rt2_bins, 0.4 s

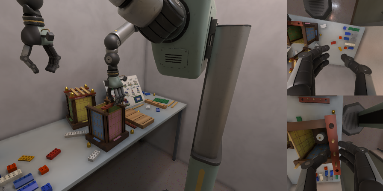R 387 32 281, -5 0 -100, -99 14 5, 20, tips 0 -21 146, 23 16 147, 0 17 147, -23 18 146. L 500 318 492, 1 -1 -100, 13 99 -1, 31, tips 0 25 145, 23 -23 147, 0 -23 147, -23 -24 147. Base. Camera -96 644 604, 42 -84 -34, -89 -46 4

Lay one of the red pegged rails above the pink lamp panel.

0 131 126 127 126 123 128 246 128 128 128 128 128 128 128 128 128 128 128 128 128 128 128 128 128 128 194 128 128 128 128 128 128 128 128 128 128 128 128 128 128 128
